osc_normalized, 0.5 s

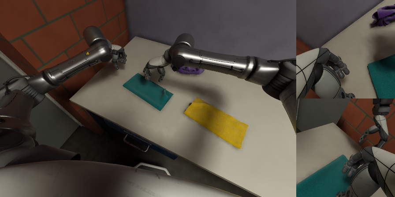R 591 81 947, -1 0 -100, 12 99 0, 45, tips 14 20 134, 25 81 135, 7 81 135, -12 81 131. L 667 299 945, -3 0 -100, -98 20 3, 45, tips 14 -20 134, 25 -81 135, 7 -81 135, -11 -81 131. Base. Head 12 55. Camera 127 17 1436, 56 12 -82, 21 -98 0

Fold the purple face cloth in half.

[0.068, -0.084, 0.018, 0.014, -0.009, -0.111, 0.13, 0.000, 0.000, 0.000, 0.000, 0.000, 0.000, 0.000, 0.000, 0.000, 0.000, 0.000, 0.000, 0.000, 0.000, 0.000, 0.000, 0.000, 0.000, 0.14, 0.000, 0.000, 0.000, 0.000, 0.000, 0.000, 0.000, 0.000, 0.000, 0.000, 0.000, 0.000, 0.000, 0.000, 0.000, 0.000, 0.000]
